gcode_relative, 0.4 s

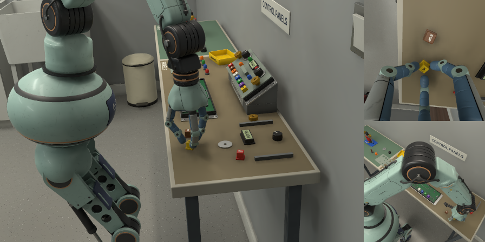R 295 -393 27, 0 0 -100, 94 -35 0, 26, tips 0 -20 146, 19 10 146, -18 11 146. Base. Camera 231 -1361 542, 4 90 -43, 99 -8 -7

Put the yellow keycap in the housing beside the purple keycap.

G91 G1 X-0.3 Y0.2 Z-4.3 A0.0 B0.0 C1.4 S14.2
M100 (thumb) 0.0 -0.1 -0.2
M100 (index) -0.8 -1.2 0.1
M100 (middle) -0.2 0.3 0.0
